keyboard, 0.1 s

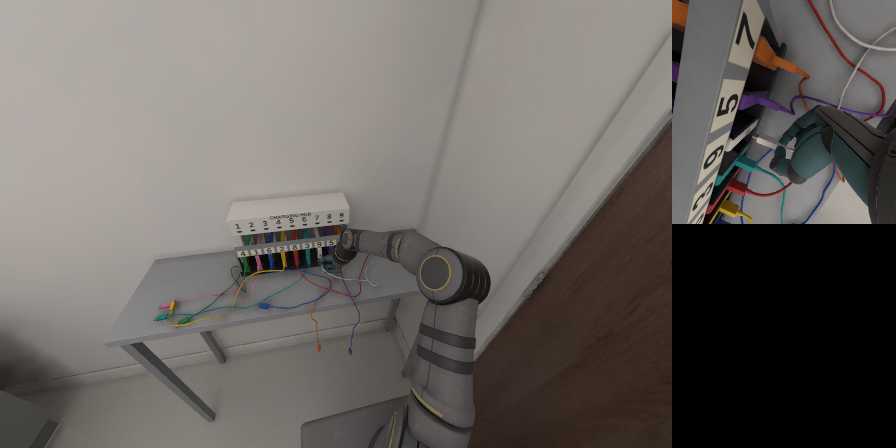R -58 593 560, -87 42 28, 43 90 -2, 0, tips 15 30 90, 16 43 92, 5 38 53. Base. Camera 1504, 0 59 81, 100 0 0

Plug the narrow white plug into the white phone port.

> w2 k1 middle 0 -1 1
